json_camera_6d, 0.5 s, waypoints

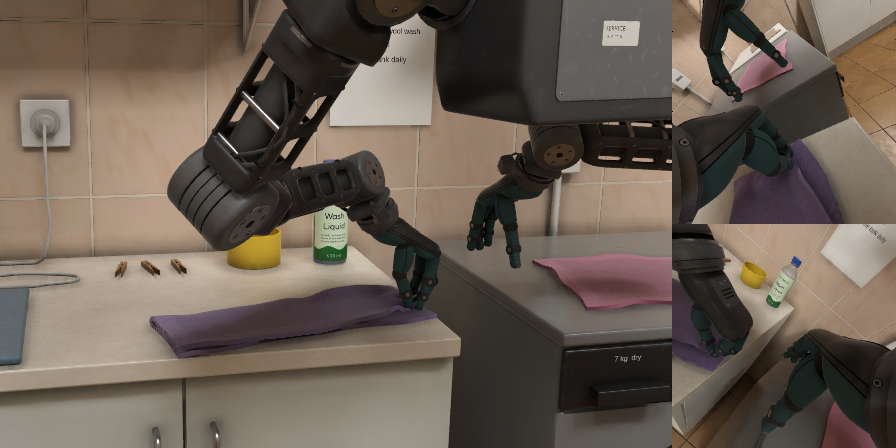R 249 42 1491, -4 97 23, -44 -22 87, 95, tips 15 -8 124, 21 102 125, 4 102 125, -12 103 121. L 122 119 1477, -2 98 22, -90 7 -43, 0, tips 15 -38 124, 21 -52 126, 7 -52 126, -12 -48 122. Base. Camera 463, 3 -97 -22
{"right": {"position": [0.249, 0.042, 1.491], "rotation": [-0.899, 0.069, -0.432, -0.436, -0.225, 0.872], "gripper": 0.095, "thumb": [0.015, -0.008, 0.124], "index": [0.021, 0.102, 0.125], "middle": [0.004, 0.102, 0.125], "ring": [-0.012, 0.103, 0.121]}, "left": {"position": [0.122, 0.119, 1.477], "rotation": [0.436, 0.204, -0.877, -0.900, 0.073, -0.430], "gripper": 0.000, "thumb": [0.015, -0.038, 0.124], "index": [0.021, -0.052, 0.126], "middle": [0.007, -0.052, 0.126], "ring": [-0.012, -0.048, 0.122]}, "base": [0.000, 0.000, 0.000]}

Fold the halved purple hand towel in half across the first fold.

{"right": {"position": [0.249, 0.043, 1.490], "rotation": [-0.896, 0.074, -0.437, -0.442, -0.226, 0.868], "gripper": 0.096, "thumb": [0.015, -0.008, 0.124], "index": [0.021, 0.102, 0.125], "middle": [0.004, 0.102, 0.125], "ring": [-0.012, 0.102, 0.122]}, "left": {"position": [0.130, 0.111, 1.469], "rotation": [0.436, 0.203, -0.877, -0.900, 0.073, -0.430], "gripper": 0.000, "thumb": [0.021, -0.079, 0.100], "index": [0.019, -0.027, 0.113], "middle": [0.005, -0.038, 0.118], "ring": [-0.012, -0.047, 0.122]}, "base": [0.000, 0.000, 0.000]}
